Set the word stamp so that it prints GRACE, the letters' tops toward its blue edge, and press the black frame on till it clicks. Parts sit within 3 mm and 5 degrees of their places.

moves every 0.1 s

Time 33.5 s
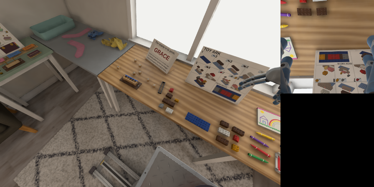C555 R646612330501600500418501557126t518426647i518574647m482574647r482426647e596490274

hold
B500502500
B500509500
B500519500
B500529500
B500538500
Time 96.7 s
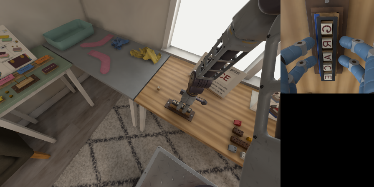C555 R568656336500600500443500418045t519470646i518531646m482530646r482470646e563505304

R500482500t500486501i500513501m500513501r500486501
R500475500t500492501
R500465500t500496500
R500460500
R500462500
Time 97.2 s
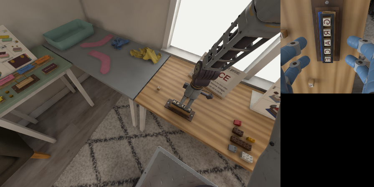C555 R568641336500600501443500418065t519459647i518541647m482540647r482460646e561494296

R500469501
R500479500
R500487500
R500495500
hold
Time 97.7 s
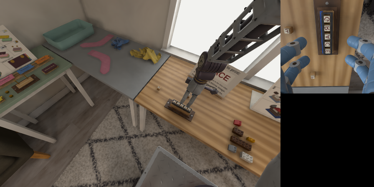C555 R568632336500600500443500418065t519459647i518541647m482540647r482460646e560488289

hold
R500500500
hold
hold
hold
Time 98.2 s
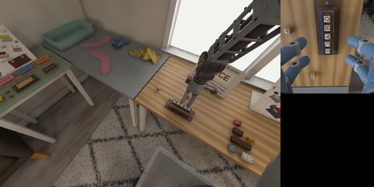C555 R568632336500600500443500418065t519459647i518541647m482540647r482460646e560488289

hold
hold
hold
hold
hold
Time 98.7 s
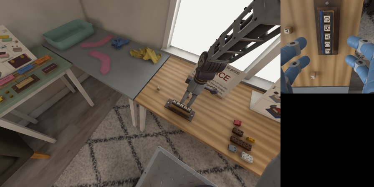C555 R568632336500600500443500418065t519459647i518541647m482540647r482460646e560488289

done
